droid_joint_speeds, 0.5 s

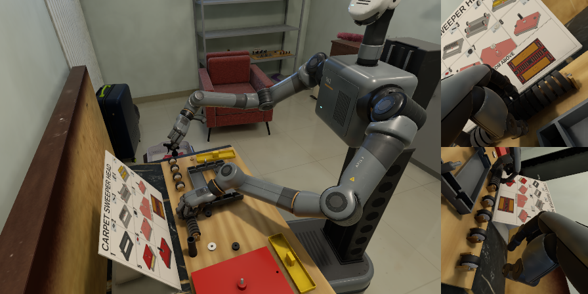R joints 35 33 -11 72 81 -58 -95, 738 -223 122, 64 13 -76, 5 98 21, 12, tips 17 26 123, 25 64 125, 6 44 75, -13 40 66. L joints 36 33 -60 83 -9 -60 85, 682 129 37, 31 7 -95, -93 -18 -32, 34, tips 17 -19 124, 26 -69 125, 6 -69 125, -13 -40 67. Torso joints 631. Base. Camera 633 766 748, -10 -82 -56, -99 13 -3

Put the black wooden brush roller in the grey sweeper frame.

[0.02, -0.01, 0.00, -0.05, 0.01, 0.01, -0.05, 0.87, 0.000, 0.000, 0.000, 0.000, 0.005, 0.001, 0.000, 0.000, 0.000, 0.000, 0.000, 0.000, 0.00, 0.00, 0.00, -0.01, 0.00, 0.00, 0.00, 0.83, 0.001, -0.018, -0.004, -0.002, 0.012, -0.001, 0.000, 0.010, -0.004, 0.000, 0.001, -0.012, 0.000, 0.000, 0.000, 0.000]
